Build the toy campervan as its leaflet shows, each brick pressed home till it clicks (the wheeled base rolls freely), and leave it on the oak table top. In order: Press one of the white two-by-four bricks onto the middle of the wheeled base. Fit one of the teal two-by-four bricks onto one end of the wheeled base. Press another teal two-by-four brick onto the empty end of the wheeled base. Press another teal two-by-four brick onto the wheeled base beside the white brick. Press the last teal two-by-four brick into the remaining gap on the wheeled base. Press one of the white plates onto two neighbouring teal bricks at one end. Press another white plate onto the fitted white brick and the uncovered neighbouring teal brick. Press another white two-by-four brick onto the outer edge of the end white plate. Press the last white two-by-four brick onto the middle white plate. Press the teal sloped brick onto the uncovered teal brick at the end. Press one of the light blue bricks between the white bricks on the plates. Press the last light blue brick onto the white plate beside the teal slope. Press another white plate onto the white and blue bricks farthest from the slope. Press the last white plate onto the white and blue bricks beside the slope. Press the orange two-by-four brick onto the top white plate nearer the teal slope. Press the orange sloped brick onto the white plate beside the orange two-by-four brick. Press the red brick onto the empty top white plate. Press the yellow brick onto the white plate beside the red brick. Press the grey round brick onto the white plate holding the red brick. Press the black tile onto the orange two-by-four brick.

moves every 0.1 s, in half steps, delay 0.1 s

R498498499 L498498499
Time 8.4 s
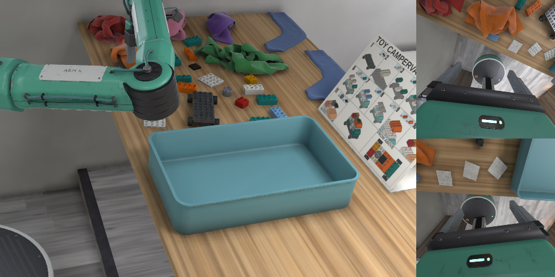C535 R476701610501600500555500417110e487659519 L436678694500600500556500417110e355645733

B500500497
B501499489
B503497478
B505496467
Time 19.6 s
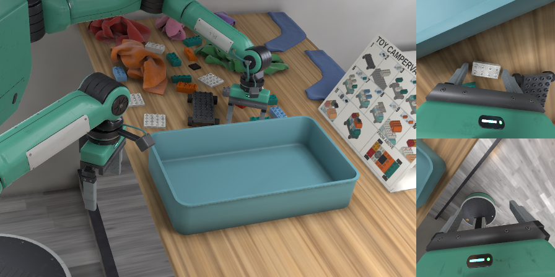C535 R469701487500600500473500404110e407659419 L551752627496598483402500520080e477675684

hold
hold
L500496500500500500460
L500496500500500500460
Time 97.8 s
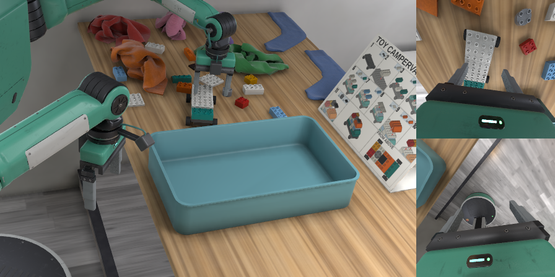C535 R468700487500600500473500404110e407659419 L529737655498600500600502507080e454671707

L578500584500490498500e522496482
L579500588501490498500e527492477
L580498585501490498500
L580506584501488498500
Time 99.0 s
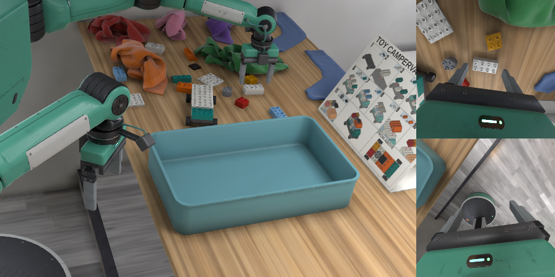C535 R469701487500600500473500404110e407659419 L562746691500600500598500522080e470675692

L498498499
hold
hold
hold
L497498497
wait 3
L496506499
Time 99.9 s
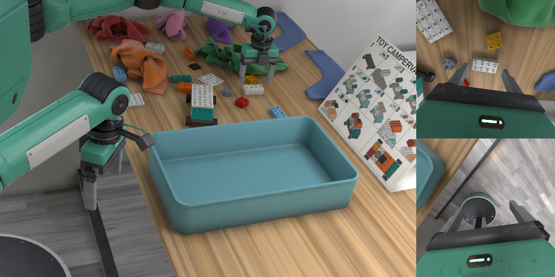C535 R469701487500600500473500404110e407659419 L562747691500600500598500522080e470675692

L495516497
L495524497
L498526499
L498524499
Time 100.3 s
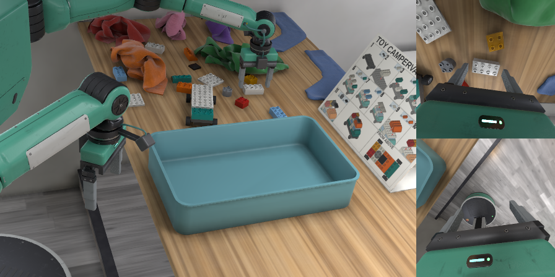C535 R469701487500600500473500404110e407659419 L562751690500600500598500522080e470677692

L498516499
L496508499
hold
hold
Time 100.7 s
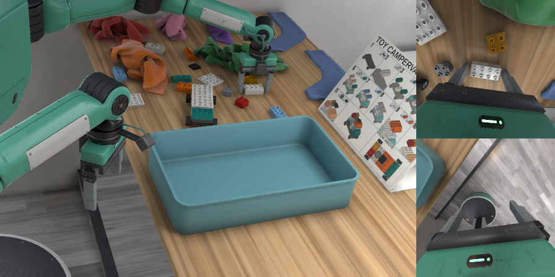C535 R469701487500600500473500404110e407659419 L562754690500600500598500522080e471678691

L498496499500500500460
L498496499500500500460
L498496499500500500460
L498496499500500500490
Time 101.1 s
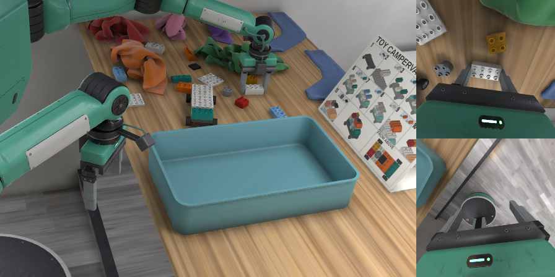C535 R469701487500600500473500404110e407659419 L562754690500600500598500522063e471678691

L498496499500500500490
L498498499500500500490
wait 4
L496488499
L496474499
L491448496
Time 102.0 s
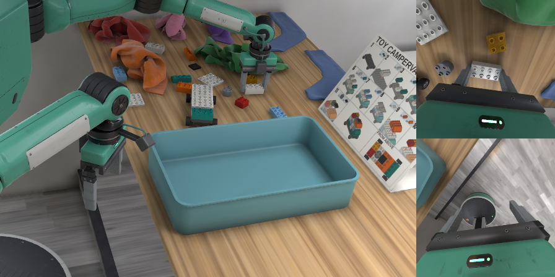C535 R469701487500600500473500404110e407659419 L562753690500600500598500522063e471678691

L481426488502502500500e483464516
L457420473500506500500
L430432459500510500500
L407460446500512502500
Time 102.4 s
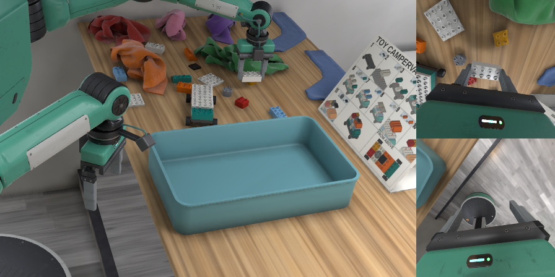C535 R469701487500600500473500404110e407659419 L556739687500600500598500519063e466672697

L394482437500514502500
L387494433499514502500
L388498430499514502500
L399500438499512502500
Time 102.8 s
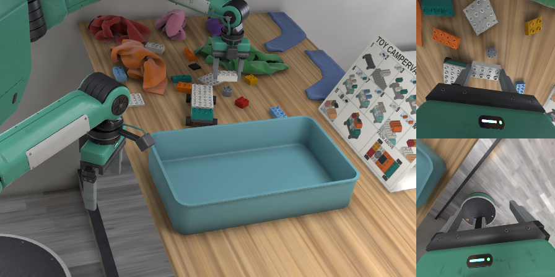C535 R469701487500600500473500404110e407659419 L535736674501600501600499510063e451671709

L416500450499510502500
L444500466498508500500
L471502480
L488502493
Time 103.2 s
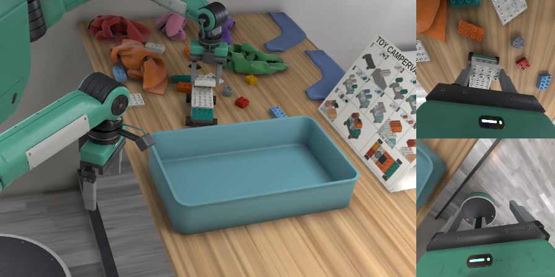C535 R468701487500600500473500404110e407659419 L520736665501600500600499503063e443673714

L495500497500500502500
hold
hold
hold
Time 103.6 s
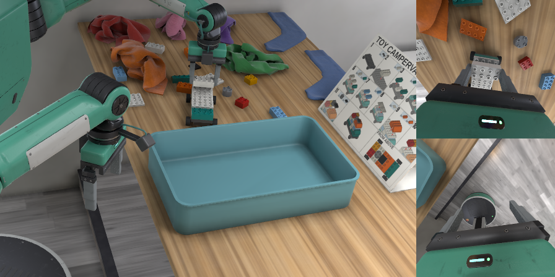C535 R469701487500600500473500404110e407659419 L520736664500600500600500503063e442673714

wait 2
L497500503500500498500
L496502507498500499500
L498506507
L499508502
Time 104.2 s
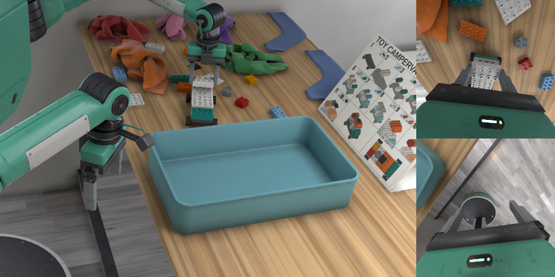C535 R468701487500600500473500404110e407659419 L520737666500600499600500503063e441674715

L498508499
L498504499
hold
L496500499
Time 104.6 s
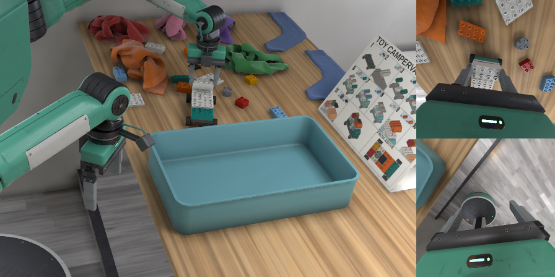C535 R469701487500600500473500404110e407659419 L520739665500600499600500503063e441674715

L494500499
L492500500
L494508499
L498518499
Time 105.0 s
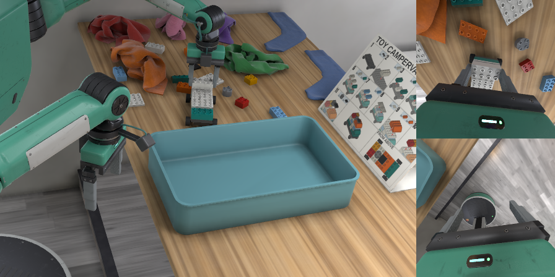C535 R469701487500600500473500404110e407659419 L519739666501600499600499503063e441674715

L498524500
L498530500
L499530502
hold
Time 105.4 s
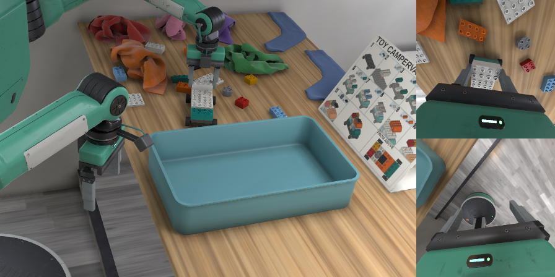C535 R468701487501600500473500404110e407659419 L519740665500600499600500503063e442674715

hold
hold
hold
hold
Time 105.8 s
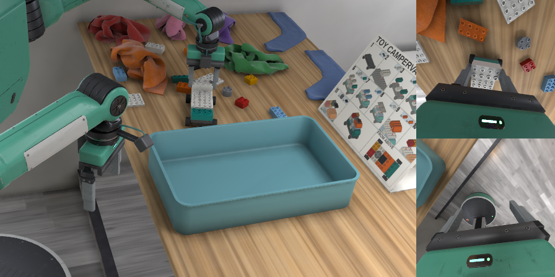C535 R468701487501600500473500404110e407659419 L519740665500600499600500503063e442674715

L499512504
L499500504500500500514
L499498504
hold
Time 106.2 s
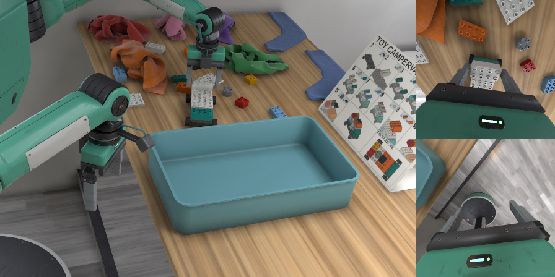C535 R469701487500600500473500404110e407659419 L520740666500600499600500503077e442674715

hold
L495494497
hold
hold
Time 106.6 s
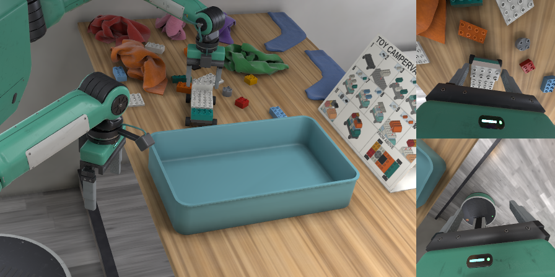C535 R468701487500600500473500404110e407659419 L519739665500600499600500503077e441674715

hold
hold
L498490499
L498476500
L495454505
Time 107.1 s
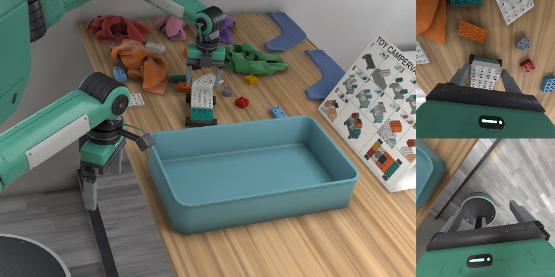C535 R469701487500600500473500404110e407659419 L519739665500600499600500503077e441674715

L489436513500502500503
L477440534500504500500
L465456560500506500500
L453476587500508500500
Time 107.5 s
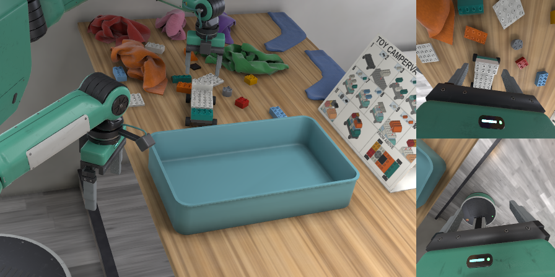C535 R469701487500600500473500404110e407659419 L517728669500600499600500501080e438674717

L447492603500510500500
L442498609500512500500
Re502502500 L440498609502512501500e419532522
L441498611502512500500
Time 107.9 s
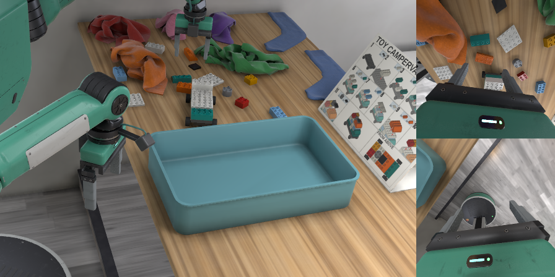C535 R468701488500600500473500404110e407659419 L507726689501600499600499494080e421678723

L442498609500510500500
L439500612502510501500
L440498609502512500500
L441498611502512500500e443522502
